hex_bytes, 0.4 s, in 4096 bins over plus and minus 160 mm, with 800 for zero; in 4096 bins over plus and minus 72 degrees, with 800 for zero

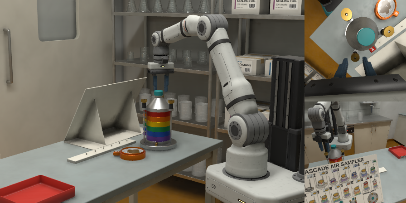R 39 375 2075, 0 100 0, -96 0 -29, 40. Base. Camera 621, 0 20 98, 100 0 0

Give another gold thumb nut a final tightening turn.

7FF7FF9257F87FD80AB02800800800
